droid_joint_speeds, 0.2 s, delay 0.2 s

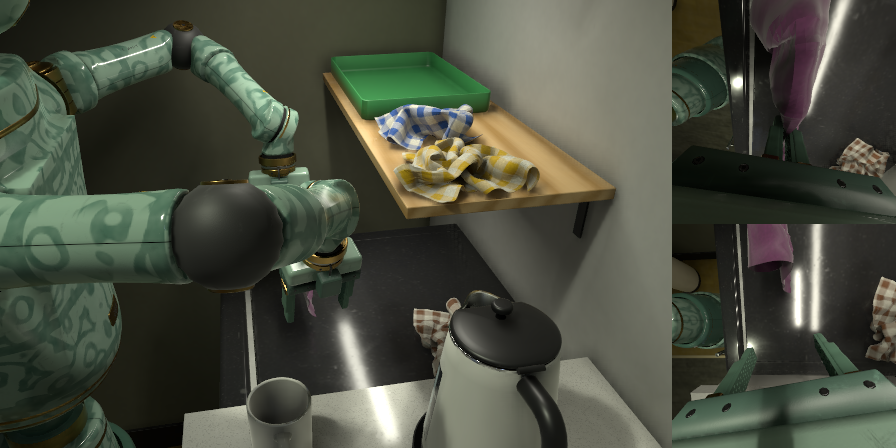R joints 104 26 -117 97 -91 62 -54, 462 -61 135, -4 28 -96, 99 16 1, 80. L joints 106 45 -118 108 117 -70 -17, 442 183 137, -1 -18 -98, 100 -9 1, 5. Torso joints 384. Base. Camera 348 -768 679, 18 86 -48, 98 -21 -1

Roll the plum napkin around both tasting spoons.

[0.00, 0.00, 0.00, 0.00, 0.00, 0.00, 0.00, 0.27, -0.09, -0.06, -0.04, 0.00, -0.33, 0.14, 0.14, 1.00, 0.000, 0.000, 0.000, 0.00]
